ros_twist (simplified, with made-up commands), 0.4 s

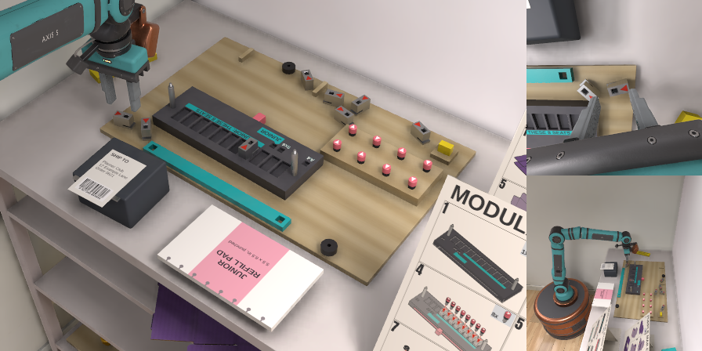R 722 115 897, 0 -1 -100, -15 99 -1, 43. Camera -61 -721 1820, 59 39 -71, 55 -84 -1

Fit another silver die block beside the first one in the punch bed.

twist: {linear: {x: -0.002, y: 0.009, z: -0.013}, angular: {x: 0.00, y: 0.00, z: 0.05}}
gripper: {position: 0.043}
